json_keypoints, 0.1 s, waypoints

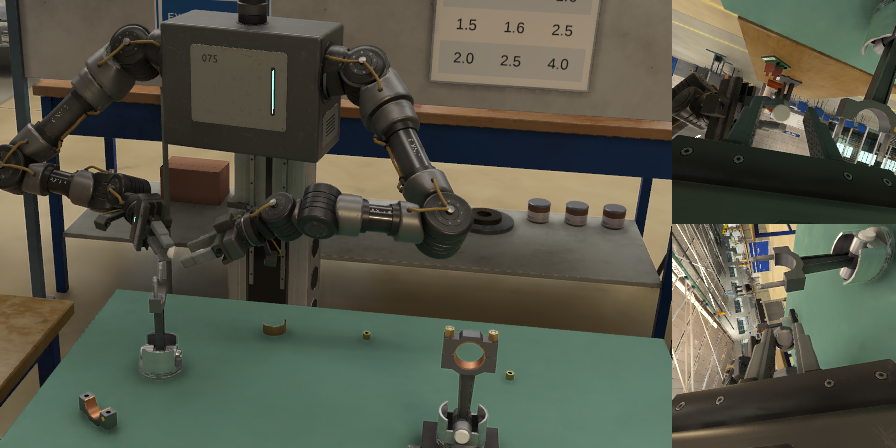R 400 -47 196, 65 72 -25, -7 -26 -96, 21. L 392 3 191, 11 -88 -46, 97 19 -13, 48. Camera 1977 725 969, -89 -24 -38, -28 96 4
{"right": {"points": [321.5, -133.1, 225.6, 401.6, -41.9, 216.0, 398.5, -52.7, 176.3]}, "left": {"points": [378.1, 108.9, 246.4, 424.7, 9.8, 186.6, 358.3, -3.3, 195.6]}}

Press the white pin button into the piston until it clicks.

{"right": {"points": [321.7, -133.8, 224.7, 401.4, -44.1, 209.7, 399.4, -52.0, 181.2]}, "left": {"points": [382.3, 82.6, 245.3, 429.1, -16.5, 185.7, 362.7, -29.6, 194.3]}}
